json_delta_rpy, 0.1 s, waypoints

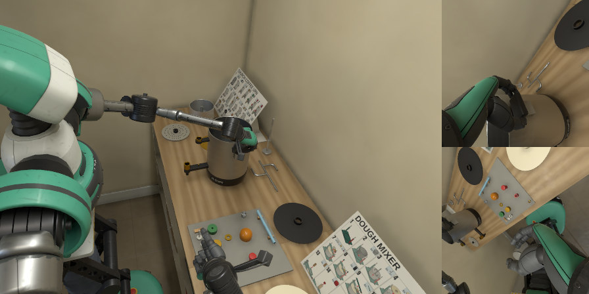R 349 -196 355, -9 99 -11, 19 -9 -98, 30, tips 15 24 125, 24 69 125, 6 69 125, -10 40 66, -22 39 60. L 625 231 255, -4 47 -88, -100 -4 3, 51, tips 15 -12 125, 24 -78 125, 6 -78 125, -10 -42 56, -22 -42 51. Base. Camera 215 -615 1034, 27 72 -64, 95 -30 6

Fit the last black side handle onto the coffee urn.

{"right": {"position": {"x": 0.8, "y": 0.5, "z": -0.2}, "grip": 0.30, "thumb": {"thumb_x": 0.1, "thumb_y": 0.0, "thumb_z": 0.0}, "index": {"index_x": 0.0, "index_y": 0.1, "index_z": 0.0}, "middle": {"middle_x": 0.0, "middle_y": 0.1, "middle_z": 0.0}, "ring": {"ring_x": -0.1, "ring_y": 0.1, "ring_z": -0.8}, "little": {"little_x": 0.3, "little_y": 0.0, "little_z": 0.1}}, "left": {"position": {"x": -0.1, "y": 0.2, "z": -18.0}, "grip": 0.38, "thumb": {"thumb_x": 1.3, "thumb_y": -21.4, "thumb_z": -3.1}, "index": {"index_x": -1.1, "index_y": 11.1, "index_z": -1.8}, "middle": {"middle_x": -0.2, "middle_y": 11.2, "middle_z": -2.8}, "ring": {"ring_x": 0.5, "ring_y": 1.2, "ring_z": 1.0}, "little": {"little_x": 0.9, "little_y": 1.3, "little_z": 1.0}}, "base": {"forward": 0.3, "left": 0.4, "turn_left": 0.0}}
